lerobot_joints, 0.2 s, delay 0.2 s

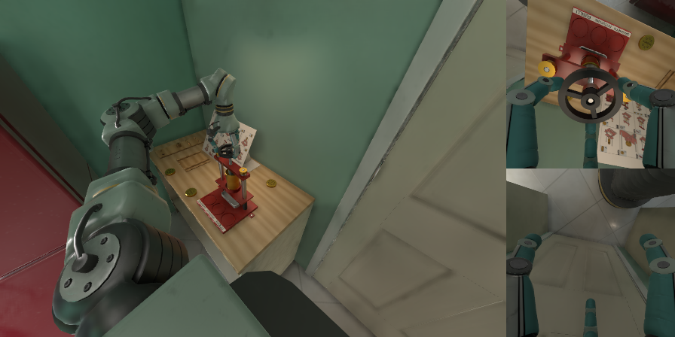R joints 81 59 -67 123 -135 134 126, 399 -288 283, 0 0 -100, 37 93 0, 142, tips 0 -82 147, 71 41 147, -71 41 147. L joints 108 75 -97 89 -129 125 106, 434 525 313, 0 0 -100, -72 69 0, 82, tips 0 49 146, 43 -24 146, -43 -25 146. Torso joints 400. Base. Head 44 39. Camera 87 60 686, 56 53 -64, 69 -72 0
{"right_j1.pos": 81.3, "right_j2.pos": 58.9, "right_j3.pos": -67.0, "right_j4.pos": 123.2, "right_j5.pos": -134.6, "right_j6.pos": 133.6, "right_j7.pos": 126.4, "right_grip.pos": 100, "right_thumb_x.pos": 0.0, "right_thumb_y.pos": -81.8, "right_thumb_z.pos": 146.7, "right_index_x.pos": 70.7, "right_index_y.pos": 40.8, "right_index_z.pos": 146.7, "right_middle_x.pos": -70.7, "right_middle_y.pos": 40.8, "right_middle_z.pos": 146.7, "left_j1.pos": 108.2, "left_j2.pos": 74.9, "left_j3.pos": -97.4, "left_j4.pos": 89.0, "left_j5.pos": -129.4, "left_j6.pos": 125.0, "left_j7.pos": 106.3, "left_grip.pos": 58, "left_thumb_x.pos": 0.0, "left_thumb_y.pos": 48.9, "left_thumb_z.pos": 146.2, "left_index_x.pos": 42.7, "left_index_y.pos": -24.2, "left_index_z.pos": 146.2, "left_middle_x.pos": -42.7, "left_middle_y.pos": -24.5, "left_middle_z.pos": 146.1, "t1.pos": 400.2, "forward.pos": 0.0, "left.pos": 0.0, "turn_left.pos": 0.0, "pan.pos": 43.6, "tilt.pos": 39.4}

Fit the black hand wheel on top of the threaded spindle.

{"right_j1.pos": 81.4, "right_j2.pos": 58.9, "right_j3.pos": -67.1, "right_j4.pos": 123.2, "right_j5.pos": -134.7, "right_j6.pos": 133.6, "right_j7.pos": 126.4, "right_grip.pos": 100, "right_thumb_x.pos": 0.0, "right_thumb_y.pos": -81.8, "right_thumb_z.pos": 146.7, "right_index_x.pos": 70.7, "right_index_y.pos": 40.8, "right_index_z.pos": 146.8, "right_middle_x.pos": -70.7, "right_middle_y.pos": 40.8, "right_middle_z.pos": 146.8, "left_j1.pos": 107.0, "left_j2.pos": 75.3, "left_j3.pos": -97.1, "left_j4.pos": 89.3, "left_j5.pos": -128.9, "left_j6.pos": 123.5, "left_j7.pos": 107.2, "left_grip.pos": 47, "left_thumb_x.pos": 0.0, "left_thumb_y.pos": 11.9, "left_thumb_z.pos": 135.2, "left_index_x.pos": -3.2, "left_index_y.pos": 1.8, "left_index_z.pos": 125.2, "left_middle_x.pos": 3.3, "left_middle_y.pos": 1.4, "left_middle_z.pos": 126.0, "t1.pos": 400.1, "forward.pos": 0.0, "left.pos": -0.1, "turn_left.pos": 0.0, "pan.pos": 43.5, "tilt.pos": 39.4}
